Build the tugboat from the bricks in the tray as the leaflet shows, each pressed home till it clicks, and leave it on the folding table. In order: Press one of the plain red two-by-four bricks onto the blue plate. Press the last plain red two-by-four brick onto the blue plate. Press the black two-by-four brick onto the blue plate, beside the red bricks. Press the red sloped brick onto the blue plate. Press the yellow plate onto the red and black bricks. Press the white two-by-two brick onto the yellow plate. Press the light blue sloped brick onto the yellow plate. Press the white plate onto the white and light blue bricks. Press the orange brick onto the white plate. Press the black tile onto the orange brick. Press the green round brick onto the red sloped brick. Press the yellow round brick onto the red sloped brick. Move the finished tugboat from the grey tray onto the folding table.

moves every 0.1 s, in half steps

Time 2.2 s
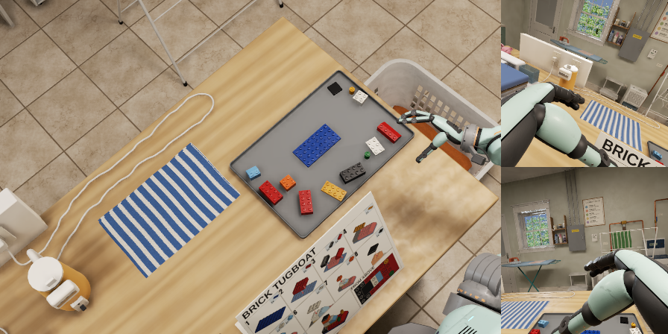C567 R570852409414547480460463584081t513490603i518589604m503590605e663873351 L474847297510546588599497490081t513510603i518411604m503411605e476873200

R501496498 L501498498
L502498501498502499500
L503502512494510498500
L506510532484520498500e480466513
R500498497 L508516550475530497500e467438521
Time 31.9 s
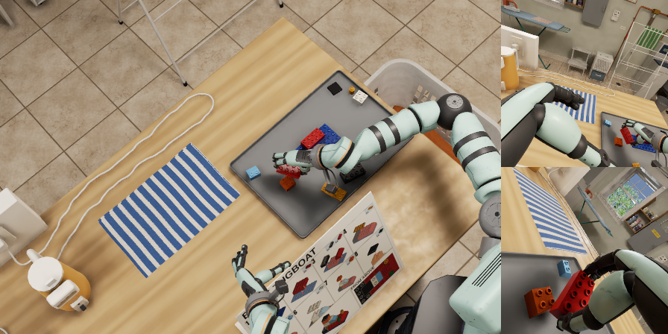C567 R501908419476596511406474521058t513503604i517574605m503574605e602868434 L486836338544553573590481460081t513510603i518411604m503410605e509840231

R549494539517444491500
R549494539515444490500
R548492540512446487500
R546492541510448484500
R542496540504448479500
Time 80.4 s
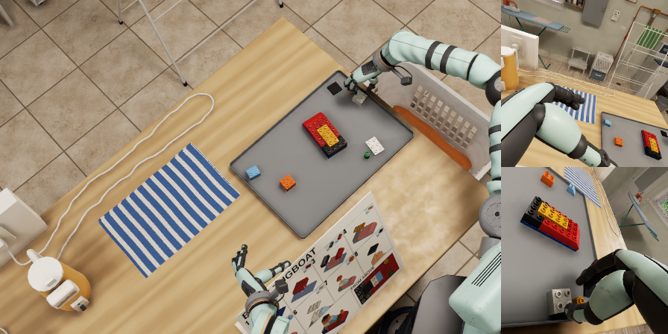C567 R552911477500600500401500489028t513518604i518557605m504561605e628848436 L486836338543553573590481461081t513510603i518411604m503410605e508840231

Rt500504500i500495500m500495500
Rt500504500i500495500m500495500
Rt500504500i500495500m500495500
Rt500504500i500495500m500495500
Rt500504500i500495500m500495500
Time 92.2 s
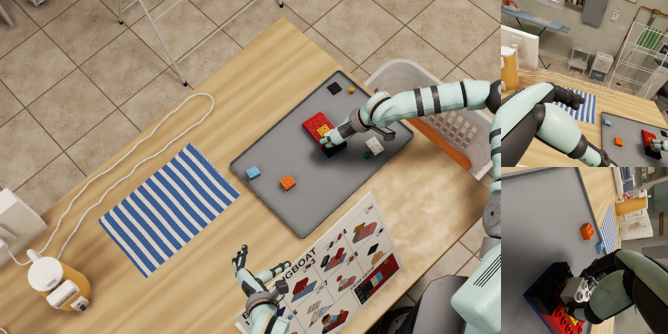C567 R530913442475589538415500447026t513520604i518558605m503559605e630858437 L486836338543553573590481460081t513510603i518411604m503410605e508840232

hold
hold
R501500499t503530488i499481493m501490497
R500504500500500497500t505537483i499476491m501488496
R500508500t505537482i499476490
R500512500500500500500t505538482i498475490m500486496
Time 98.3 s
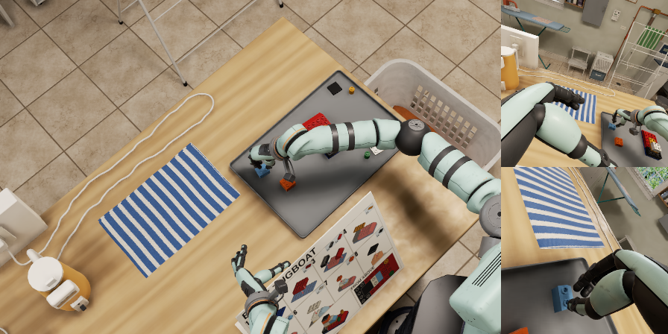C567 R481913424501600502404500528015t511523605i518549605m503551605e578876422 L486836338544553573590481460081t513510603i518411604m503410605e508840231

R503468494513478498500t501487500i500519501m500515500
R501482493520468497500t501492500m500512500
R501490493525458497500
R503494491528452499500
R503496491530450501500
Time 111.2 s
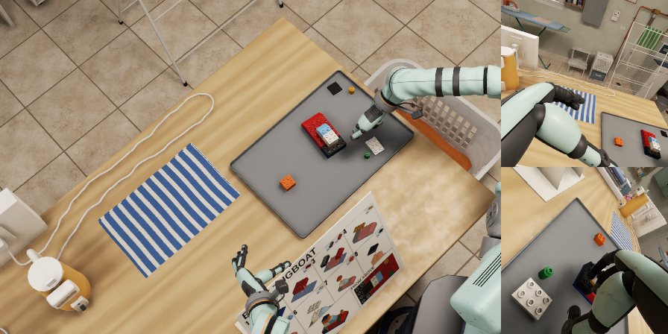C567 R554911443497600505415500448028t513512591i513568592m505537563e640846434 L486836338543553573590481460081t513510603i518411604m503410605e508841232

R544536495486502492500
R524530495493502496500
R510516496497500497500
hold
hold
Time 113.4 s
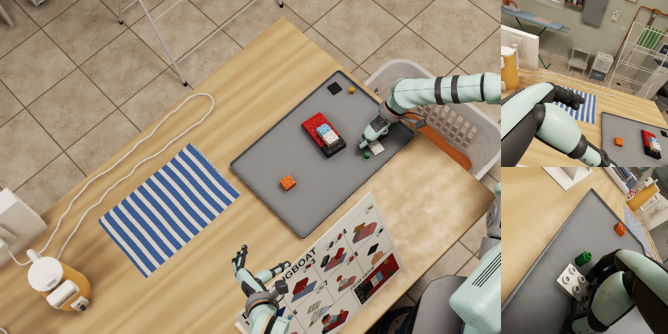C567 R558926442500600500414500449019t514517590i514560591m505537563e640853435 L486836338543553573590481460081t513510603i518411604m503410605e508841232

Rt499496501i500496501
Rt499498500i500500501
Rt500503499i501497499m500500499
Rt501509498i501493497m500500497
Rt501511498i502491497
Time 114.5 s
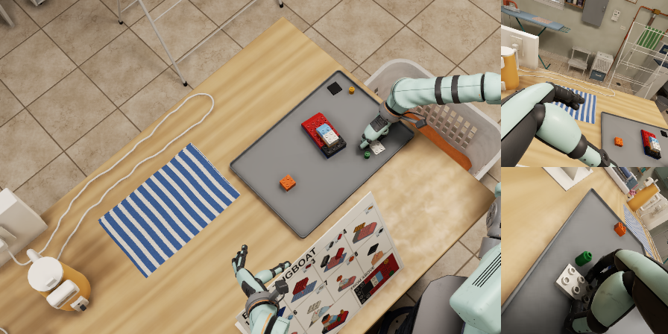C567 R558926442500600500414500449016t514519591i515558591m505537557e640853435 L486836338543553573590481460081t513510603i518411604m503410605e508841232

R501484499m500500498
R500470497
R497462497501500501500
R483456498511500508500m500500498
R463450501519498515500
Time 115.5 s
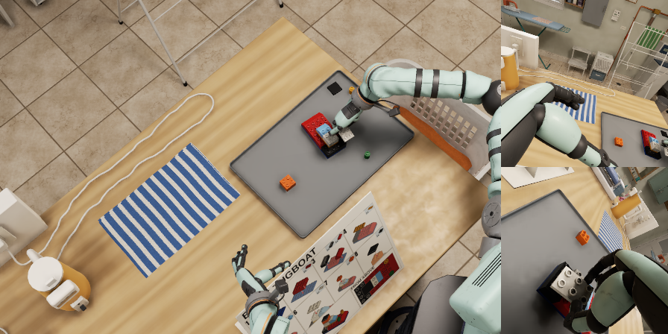C567 R534907446491599508415497447016t514518591i514558591m505537553e626861437 L486836338543553573590481461081t513510603i518411604m503410605e508841232

R446498504484498482500
R473514499491500489500
R493520496
R503512497500500500500
R504502498
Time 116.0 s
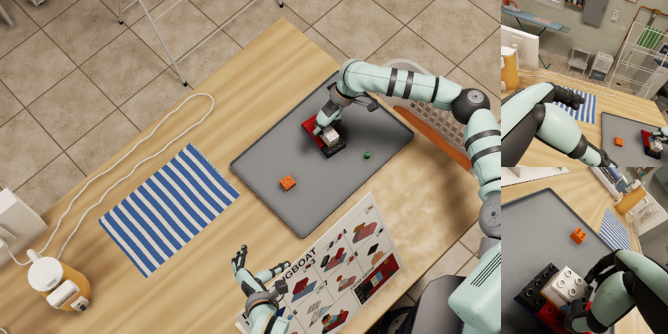C567 R526910446500600500416500446016t514518591i514558591m505537553e613867437 L486836338543553573590481461081t513510603i518411604m503410605e508841231

hold
hold
hold
hold
R500498497500502492500
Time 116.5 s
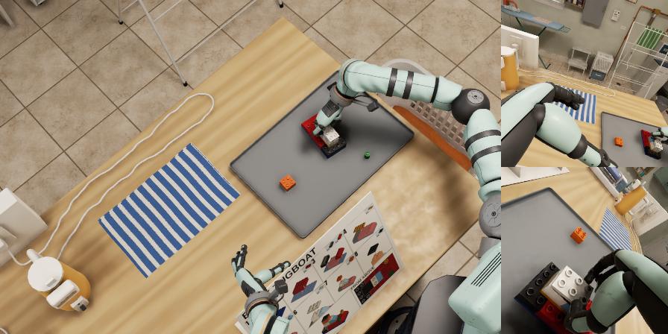C567 R526910446500600500416500446016t514518591i514558591m505537553e613867437 L486836338543553573590481461081t513510603i518411604m503410605e508841232

R500500497498502482500
R498500496495502479500
R497500497497504480500
R498500496498502487500
hold
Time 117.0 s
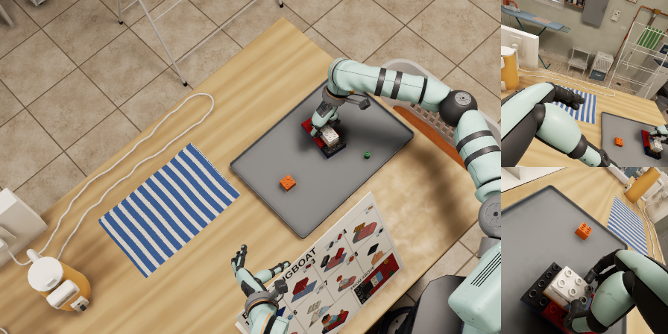C567 R526911446517599497416512448016t514518591i514558591m505537553e605867435 L486836338544553573590481461081t513510603i518411604m503410605e508841232

R503498497
R503500497
hold
Rt499509496m500501499
hold
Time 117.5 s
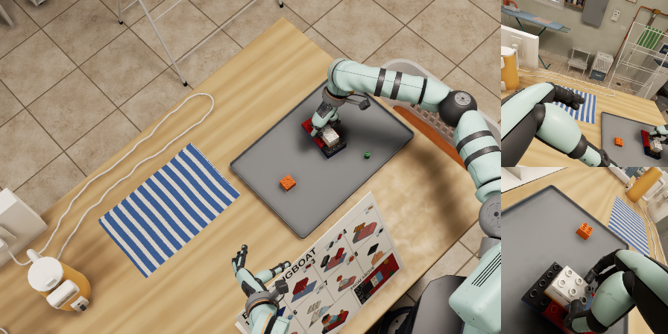C567 R526912446517599497416512447017t514518591i514558591m505538553e605867435 L486836338543553573590481460081t513510603i518411604m503410605e508841232

hold
R501496499t500505498i501495498
R501492499501500499500t501500500i500499500m500499501
Rt500499500i500501500
R503490497t500498500i500502500
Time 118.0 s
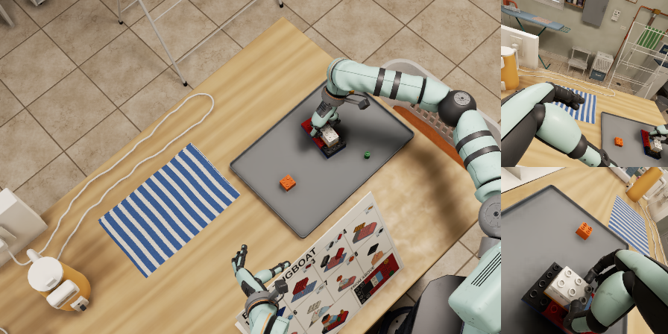C567 R526911446517598497416513447017t514518591i514558592m505537553e604867435 L486836338543553573590481461081t513510603i518411604m503410605e508841232

R503486497t500497500i500503500
R501482496501500501500t500503499i500497500m500500509
R507486490502500504500t500506499i500495500
R512492484500500506500m500500508
R512494487502498507500t500504500i500495500
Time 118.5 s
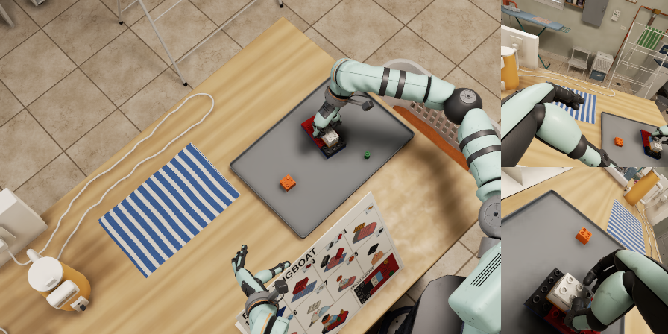C567 R527909444514599498416511447012t514522590i514555592m505537562e608865436 L486836338544553573590481460081t513510603i518411604m503410605e508841232

R506496494502498507500i500495500
R503498497500500508500t500502500i501495500
R503500497500500508500t500502500i500495500
R501498499502498507500t500503500i500495500e506498500
R503498500502498507500t500504500i500497500
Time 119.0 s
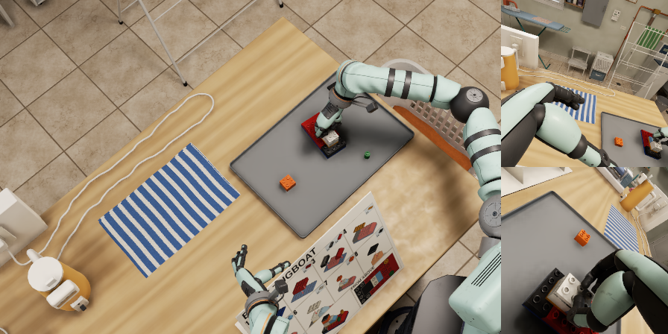C567 R527909444507600499416505446005t514525591i515548592m505537562e612865437 L486836338543553573590481461081t513510603i518411604m503410605e508841232

R503498497502500507500t500504500
R504498496502500507500t500504500
R503498497502498507500t500504500
R501498499500498506500t500504500
R503502497499500504500t501506496i502492496m500500499
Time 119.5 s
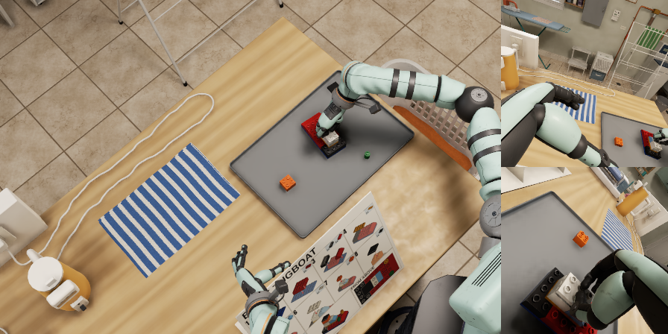C567 R527909444501600500416501446000t514531591i515547592m505537562e614866437 L486836338543553573590481460081t513510603i518411604m503410605e508841232

R503508497t500501500i500499500m499500500
R501512499t501504498i501496498m500500499
R501514499t501508497i501495497m500500497
R501518499
R501522499t501505498i500496499
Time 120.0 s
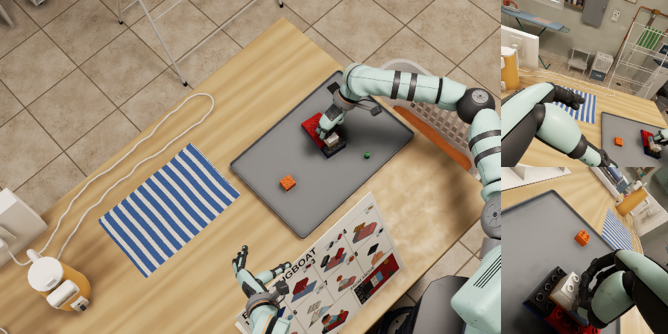C567 R528911444500600500416500446000t515535588i518543588m505537559e615867437 L486836337543553573590481460081t513510603i518411604m503410605e508841232

R499520499t501503499i499498500m500500497
R501522499t501502500i499499501
Ri499499501m500500497
Rm500500497
hold
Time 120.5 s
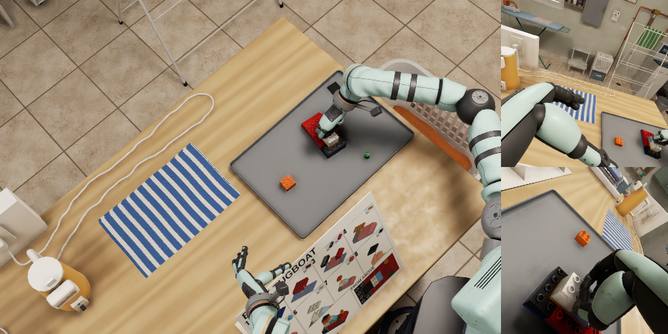C567 R528912444499600500416499446000t514534587i517543588m505537556e615867437 L486836337543552573590481460081t513510603i518411604m503410605e508841232

Rt502504500i500498500m500500498
Rt502505500m500501498
Ri500497500
R500518500
R500502500t502502501i500500501m500500501
R501484501t501496503i499507503m500499505
R500468500t501492503i498511503m500499508
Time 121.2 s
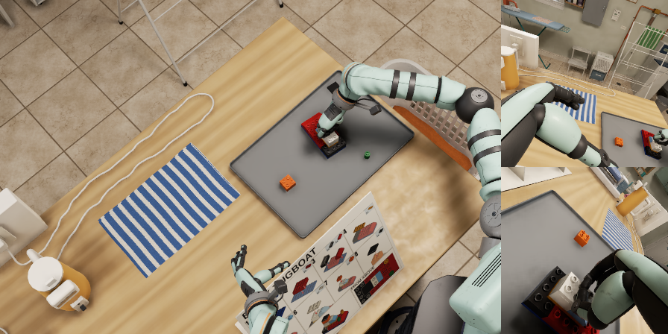C567 R527910444500600499416500446000t515533589i516546590m505537556e615867437 L485836338544553573590480461081t513510603i518411604m503410605e508841232

R503458497t500491502
R504470496t500494501
R504486496m500500502
hold
Rm500500501
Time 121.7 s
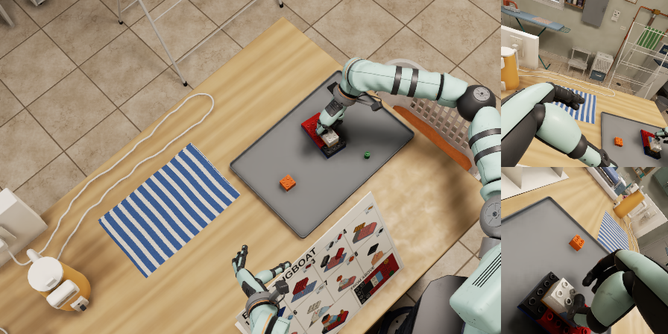C567 R528905444500600500416500446007t515525590i515554592m505536562e615864437 L486836338543553573590481460081t513510603i518411604m503410605e508841232

hold
hold
Rt500499501i500501502m500500501
Rt500494507i499508509m499500508
Rt500482513i499521513m498512529
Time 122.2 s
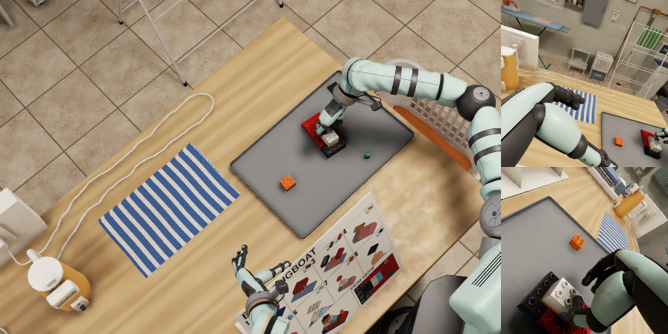C567 R528905444500600500416500446013t515522594i514558598m505536567e615864437 L486836338543553573590481460081t513510603i518411604m503410605e508841232

Rt499472513i501530511m498531540
Rt500472507i504526504m499549534
Rt498480500m499538517
Ri503505499m500525503
Rm500513499
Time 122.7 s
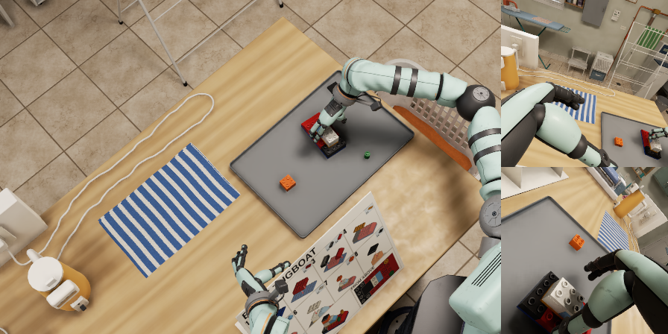C567 R528905444500600500416500446081t513491603i517588605m503584606e615864437 L486836338543553573590481460081t513510603i518411604m503410605e508841232

hold
hold
hold
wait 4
R493480487507500504500t500511502i500494501m500494500
R482468475514498511500t500516502i500489501m500489500
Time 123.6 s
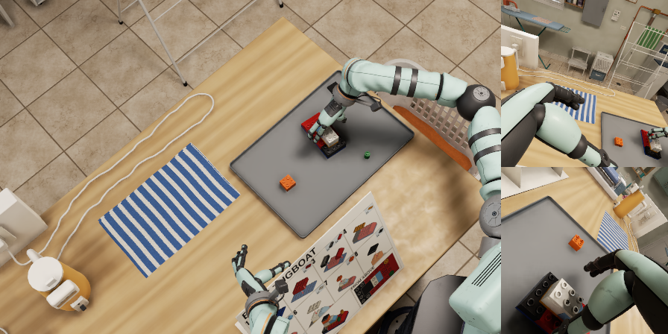C567 R527904443499600502416500446081t513491603i518587605m503589605e615863437 L486836338543553573590481461081t513510603i518411604m503410605e508841232

R472474460520496519500t500516501i500489500m500488500
R462486447526496525500t500511500m500488500
R449498435529496525500t500510500i500494499m500488500
R440506426527494523500t500506500i500490500m500488500
R438512424524494521500t500508500i500496500m500499500
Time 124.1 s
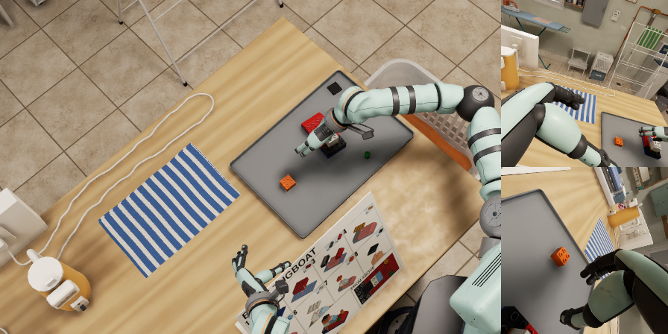C567 R514902429478594525419497442047t513511605i518572605m503570605e613865437 L486836338543553573590481461081t513510603i518411604m503410605e508841232

R440518426520494517500t501519496i500489499m500497499
R445522433516494510500t500501500i500498500m500498500
R452528443511496500500t501507499i500492499m500494499
R470532462507498498500t500491501i500501500m500498500
R487530482
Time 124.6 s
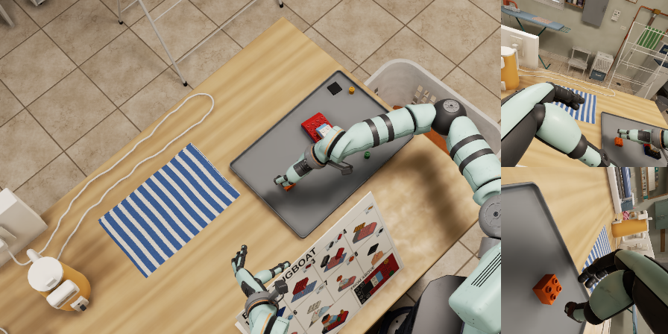C567 R499909413471589536421500438032t513520604i518563605m503565605e599873433 L486836338544553573590481460081t513510603i518411604m503410605e508841232

R498518493
hold
hold
Ri500501500
hold
hold
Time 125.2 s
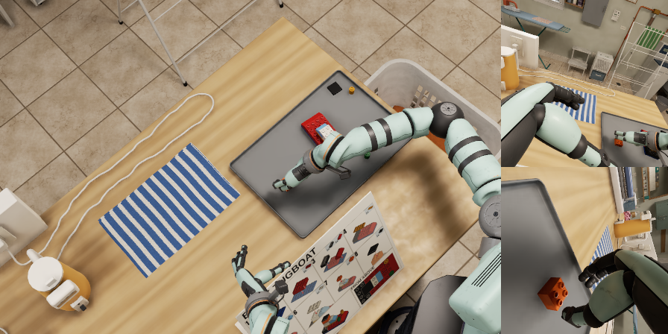C567 R498912413471589536421500438040t513513604i518566605m503566605e599875432 L486836338543553573590481461081t513510603i518411604m503410605e508841232

R503512500503498500500
R501528501
R501530501
R501526499
R503520497
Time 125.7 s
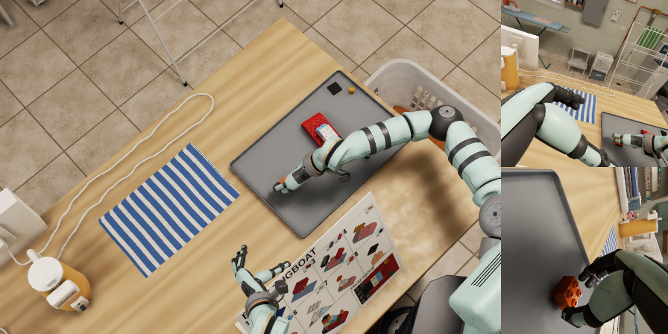C567 R498919413471588537422500437040t513513604i518566605m503566605e599879432 L486836338543553573590481461081t513510603i518411604m503410605e508841232

R501514499
R501508499
hold
hold
Rt500503500i500498500m500498500
Rt500508500i500492500m500492500
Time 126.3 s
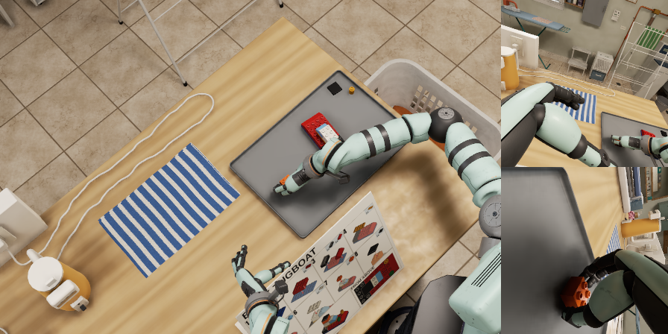C567 R498921413471588537422500437040t513513604i518566605m503566605e599880431 L486836338543553573590481460081t513510603i518411604m503410605e508841232

Rt500512500i500488500m500489500
Rt500511500i500489500m500489500
Rt500504499i500499500m500501500
Rt501512497i500496498m500500499
Rt502520494i500491497m501498498
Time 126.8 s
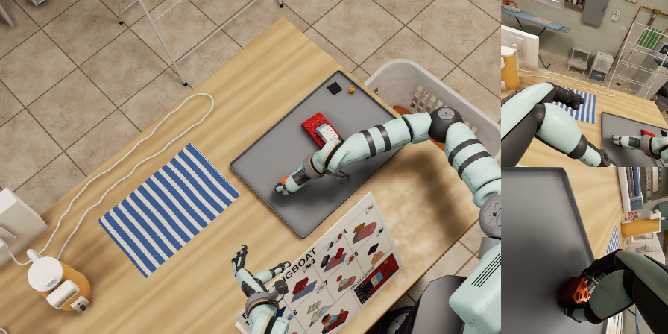C567 R498921413471588537422500437028t513519605i518560606m503560605e599880431 L486836337543553573590481460081t513510603i518411604m503410605e508841232

Ri500489497m501495498
Rt501519494i499486496m500492497
hold
Rm500492498
hold
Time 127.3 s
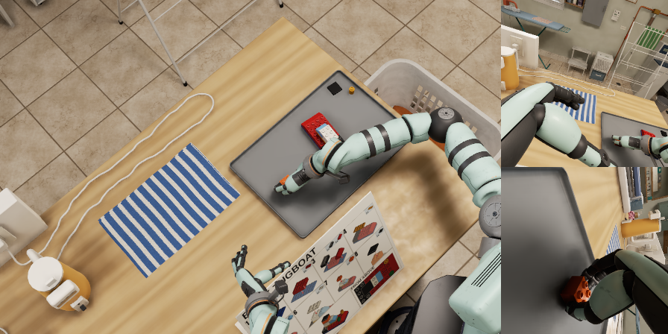C567 R498921413471588537422500437026t513521604i517559605m503560605e599880431 L486836338543553573590481460081t513510603i518411604m503410605e508841232

hold
R501476499
R506454503
R522444515500502500500
R539440532500504500500
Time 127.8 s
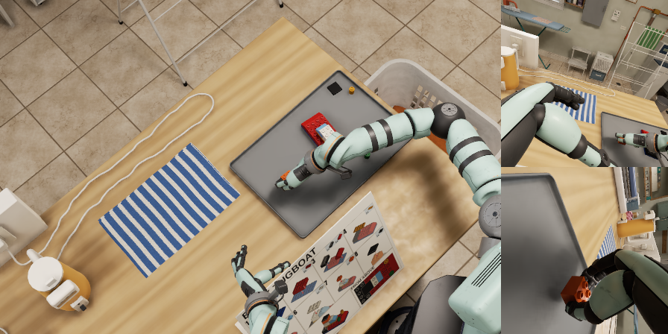C567 R500914415471588537422501438026t513521604i517559605m503560605e601875433 L486836338544553573590481460081t513510603i518411604m503410605e508841232

R555444547500504500500
R563452555500506500500
R568458559499506499500
R569464561499506499500
R568470559500506500500
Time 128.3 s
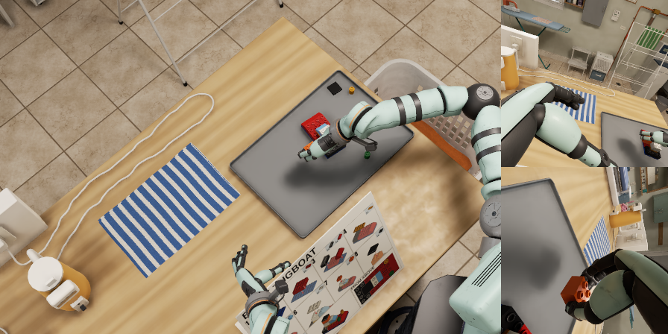C567 R517901430473588538418500442026t513521604i517559605m503560605e619862437 L486836338544553573590481460081t513510603i518411604m503410605e508841232

R563478558500506500500
R550494546500506500500
R537510530
R520520514
R507520504
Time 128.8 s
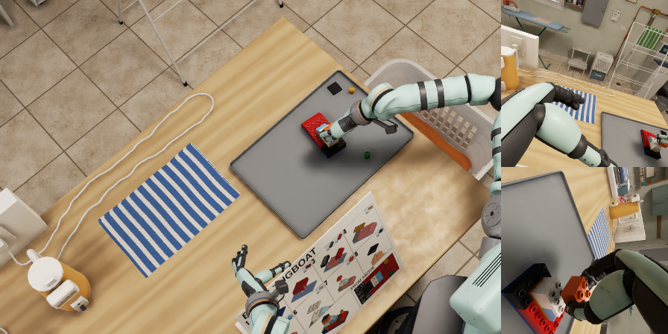C567 R529902441474588539416500445026t513521604i517559605m503560605e631853436 L486836338543553573590481460081t513510603i518411604m503410605e508841232

R501512499
hold
hold
hold
hold
R500504500
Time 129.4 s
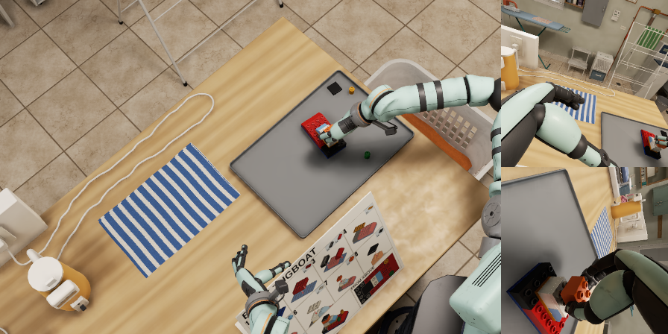C567 R529904441474588539416500445026t513521604i517559605m503560605e631854437 L486836338543553573590481460081t513510603i518411604m503410605e508841232

R500510500501498501500
R500506500
R501500499
R501500499
R503500497
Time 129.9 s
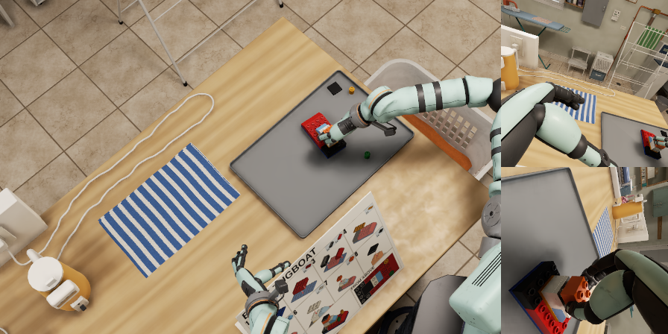C567 R529906442473588539417500444026t513521604i517559605m503560605e631856437 L486836338543553573590481460081t513510603i518411604m503410605e508841232

R503500497
hold
R501498499
hold
Rt503523493i500484496m500491497
R501500499499500501500t505534485i500476491m500487495
R500504500497500500500t505536484i500475491m500486495
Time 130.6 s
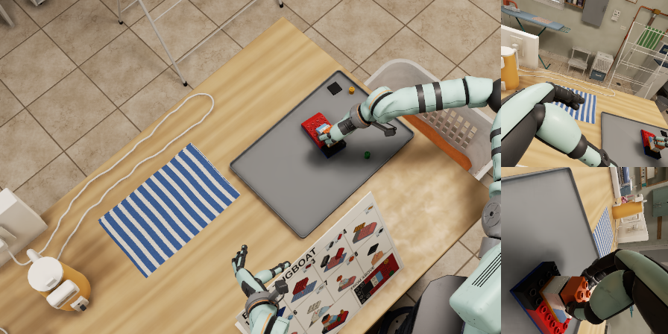C567 R529906442473588539417499444026t512521604i518559605m503559605e631856437 L486836338543553573590481460081t513510603i518411604m503410605e508841232

R501508501t505537482i499475490m501486495
R501512501
R500516500
R500516500500500500500
R500516503
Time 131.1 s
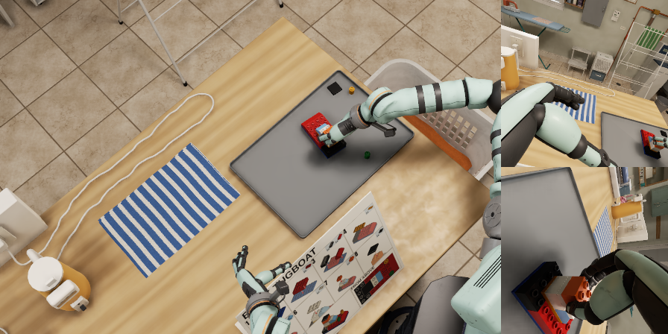C567 R529907442473588539417498445025t512521604i518558605m504559605e631857437 L486836337543553573590481460081t513510603i518411604m503410605e508841232

R500518503
hold
R500518503
hold
hold
R503504500t503521494i499487497m500493498
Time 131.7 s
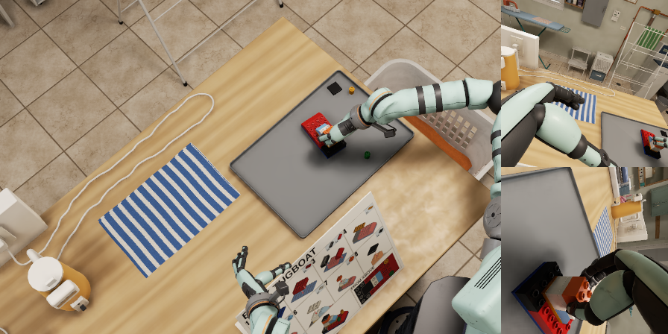C567 R529907442473588539417498445025t511521604i518558605m503559604e631857437 L486836337543553573590481460081t513510603i518411604m503410605e508841232

R503492497t501500500i500499500m500499500
R503490497t500499500i500501500m500501500
Rt500499500i500501500m500502500
Rt499499500i500502500m500502500
R504488496t499498500i500502500m500503500
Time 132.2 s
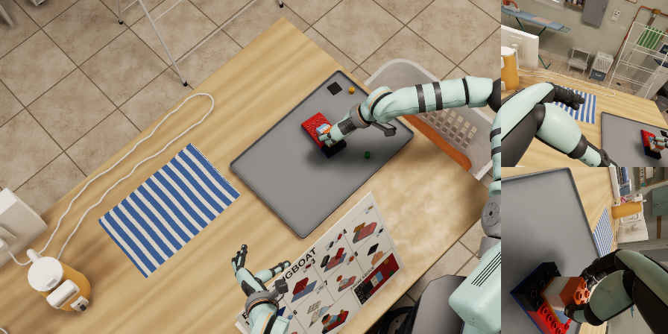C567 R529906442473588538417499445031t512517604i518561605m503561605e631856437 L486836338543553573590481461081t513510603i518411604m503410605e508841232

R503470497t500494500i500506500m500505500
R500454497t501495500
R501466499t501497500i500503500m500502500
R501486499t501500500
Ri500499500
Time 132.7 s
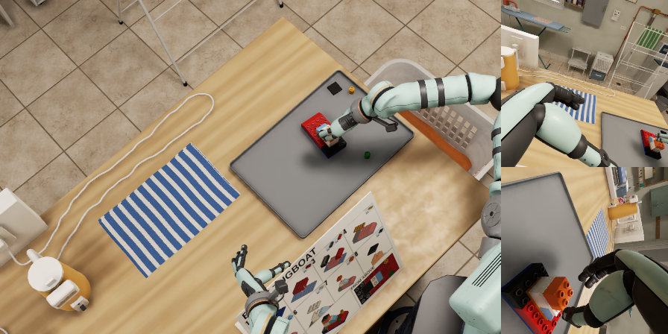C567 R529900442473588539417499445039t513513604i518565605m503565605e632853436 L486836338543553573590481460081t513510603i518411604m503410605e508841232

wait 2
Rt513507501i500509500m500503501
Rt534523495i502528496m500519502
Rt544541482i503546485m500540497
Rt533554467i504542480m500553485
Rt503556461i503526484m501541483
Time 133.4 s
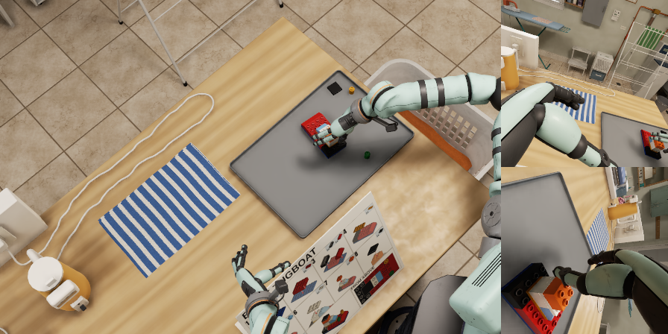C567 R529900442473588539417499445044t557548591i521606595m503602604e632853436 L486836338543553573590481461081t513510603i518411604m503410605e508841232

Rt489540470i501511491
Rt489521483i501505495m500509492
Rt496504497i497494506m500499501
Rt498489508i492469519m499469515
Rt491475512i492441522m500427505
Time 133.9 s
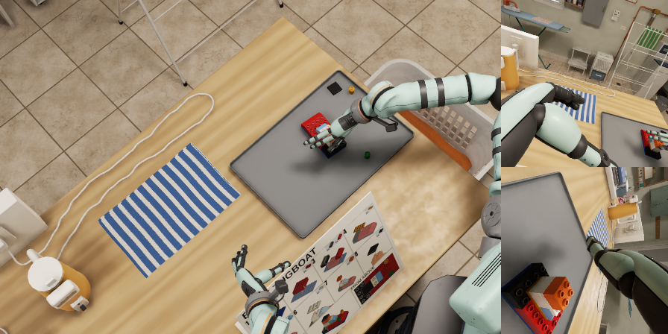C567 R529900442473588539417499445017t549584565i519610593m504618595e632853436 L486836338543553573590481461081t513510603i518411604m503410605e508841232

Rt481464508i495433513m501419475
Rt473463498i499453502m502443458
hold
Rt486483495
Rt496493498i500497499
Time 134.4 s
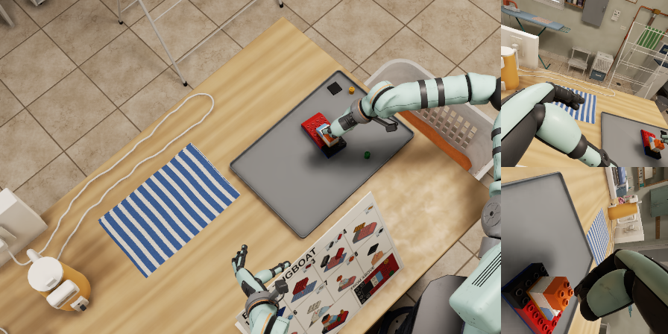C567 R529900442473588538417499445000t521541569i514544605m505536564e632853436 L486836338543553573590481461081t513510603i518411604m503410605e508841232

R501494499500502500500t497496498i500496499
R502480507496508502500m500500499
R502468518492516503500i501495499
R504474534487528505500
R502486547483538506500i500499500
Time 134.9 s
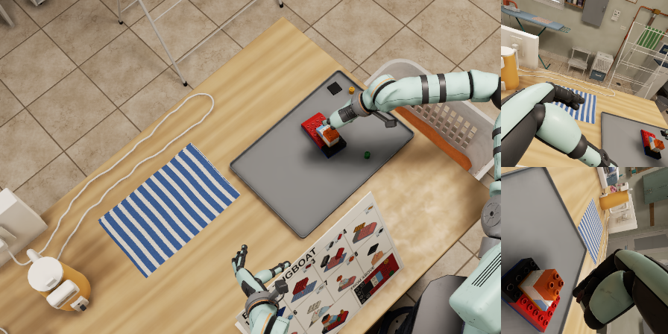C567 R529896446476590536410494456000t518538567i515539604m505536562e632851436 L486836338543553573590481460081t513510603i518411604m503410605e508841232

R503498555482546510500i500501500
R503506561480550512500
R504512562481552515500
R504514562483552517500
R507516562488552519500i500501500
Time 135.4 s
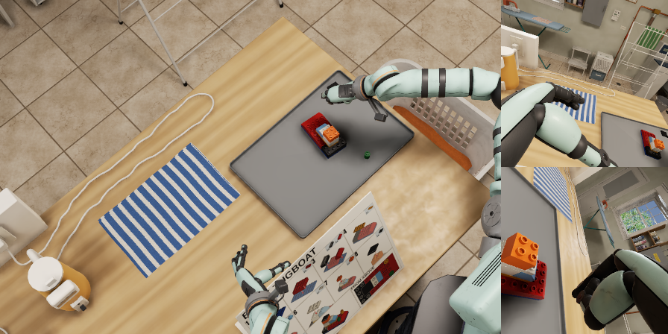C567 R530899463480594528402478504000t518537567i515538604m505536562e632852436 L486836338543553573590481461081t513510603i518411604m503410605e508841232

R507516562489554520500
R506514561489554523500i500501500
R506516561492552523500i499502501
R504520559496552524500
R504524556499550524500i500501501e479560502
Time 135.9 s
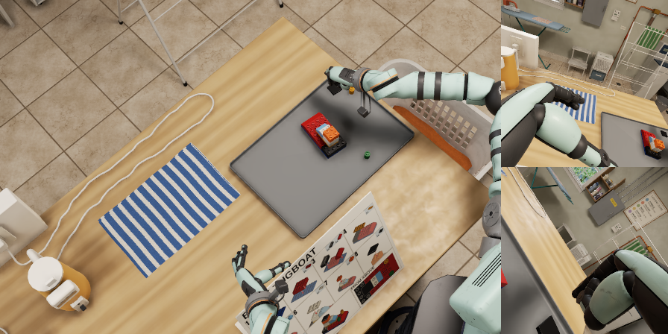C567 R531904481475592530424462553000t518537567i515539604m505536562e631861437 L486836338543553573590481461081t513510603i518411604m503410605e508841232

R505530552500546520500i500501500
R504532542502538518500i500501500
R503536525503524511500
R503534511503514506500
R501520501
